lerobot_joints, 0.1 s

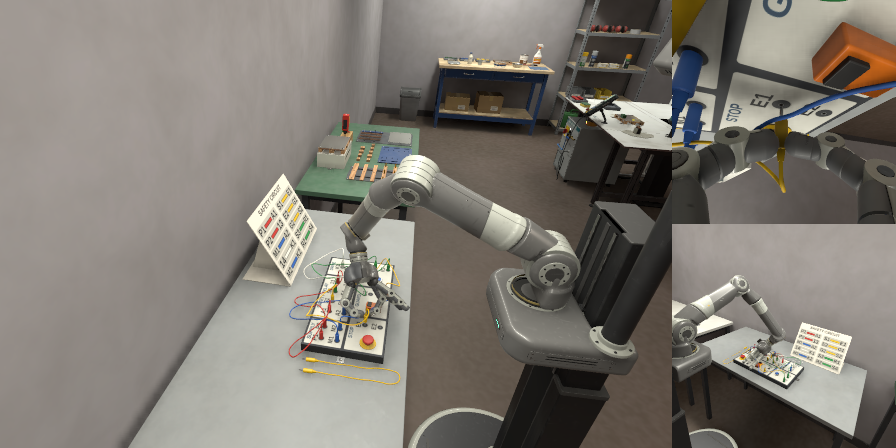R joints 3 59 -32 97 25 93 71, 500 -83 926, -22 61 -76, -95 -31 3, 4, tips 0 -17 159, 30 126 156, 0 11 161, -30 126 156. Torso joints 875. Base. Camera 492 886 1844, 10 -85 -51, -99 -13 2
{"j1.pos": 2.8, "j2.pos": 59.1, "j3.pos": -31.5, "j4.pos": 97.2, "j5.pos": 25.4, "j6.pos": 93.4, "j7.pos": 70.7, "grip.pos": 3, "thumb_x.pos": 0.0, "thumb_y.pos": -16.6, "thumb_z.pos": 158.9, "index_x.pos": 30.3, "index_y.pos": 126.1, "index_z.pos": 155.6, "middle_x.pos": 0.0, "middle_y.pos": 10.7, "middle_z.pos": 160.8, "ring_x.pos": -30.3, "ring_y.pos": 125.5, "ring_z.pos": 155.7, "t1.pos": 875.0, "forward.pos": 0.0, "left.pos": 0.0, "turn_left.pos": 0.0}

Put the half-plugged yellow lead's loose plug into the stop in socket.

{"j1.pos": 2.9, "j2.pos": 59.7, "j3.pos": -31.4, "j4.pos": 97.1, "j5.pos": 25.9, "j6.pos": 92.9, "j7.pos": 70.6, "grip.pos": 0, "thumb_x.pos": 0.0, "thumb_y.pos": -4.5, "thumb_z.pos": 151.0, "index_x.pos": 30.3, "index_y.pos": 125.9, "index_z.pos": 155.8, "middle_x.pos": 0.0, "middle_y.pos": -7.3, "middle_z.pos": 148.7, "ring_x.pos": -30.3, "ring_y.pos": 125.3, "ring_z.pos": 155.8, "t1.pos": 875.0, "forward.pos": 0.1, "left.pos": 0.0, "turn_left.pos": 0.0}
